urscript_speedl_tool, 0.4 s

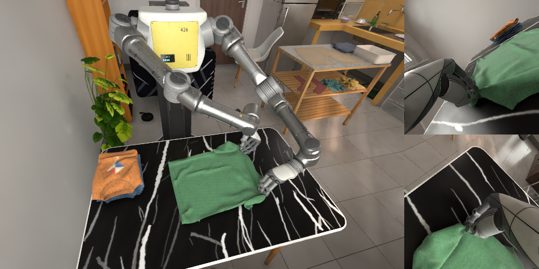R 235 701 670, -40 91 -14, 86 43 29, 0, tips 18 50 133, 27 58 137, 7 47 132, -11 54 132. L 288 700 438, -40 89 -22, 78 46 43, 0, tips 19 -50 132, 26 -62 136, 7 -57 135, -11 -54 131. Base. Camera 1461, 3 67 74, 100 -4 0

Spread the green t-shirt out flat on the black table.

speedl(in_tool([0.000, 0.000, 0.000, 0.00, 0.00, 0.00]), a=5) # right
rq_move(184) # right
set_thumb([-0.013, -0.095, 0.025]) # right
set_index([0.003, 0.062, 0.007]) # right
set_middle([-0.001, 0.049, 0.008]) # right
set_ring([0.000, 0.030, -0.003]) # right
speedl(in_tool([0.000, 0.000, 0.000, 0.00, 0.00, 0.00]), a=5) # left
rq_move(183) # left
set_thumb([-0.009, 0.086, 0.023]) # left
set_index([0.004, -0.059, 0.013]) # left
set_middle([0.002, -0.042, 0.008]) # left
set_ring([0.000, -0.030, 0.000]) # left
set_base([0.000, 0.000, 0.000])
